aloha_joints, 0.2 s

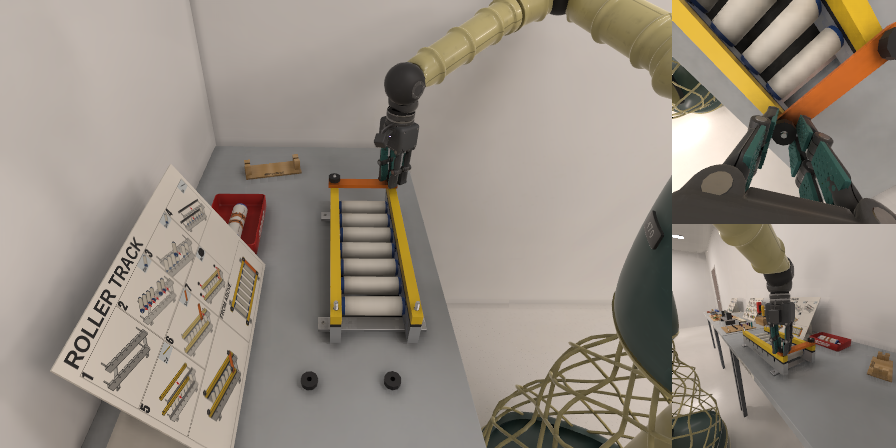R joints 109 59 58 119 -89 -72 4, 635 -288 113, 1 0 -100, 81 -59 1, 26. Torso joints 687. Base. Camera 467 578 665, 26 -73 -63, -93 -36 2
[1.901, 1.030, 1.018, 2.078, -1.556, -1.257, 0.062, 0.23, 0.687, 0.000, 0.000, 0.000]

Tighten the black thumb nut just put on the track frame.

[1.901, 1.031, 1.018, 2.079, -1.557, -1.257, 0.064, 0.01, 0.687, 0.000, 0.000, 0.000]
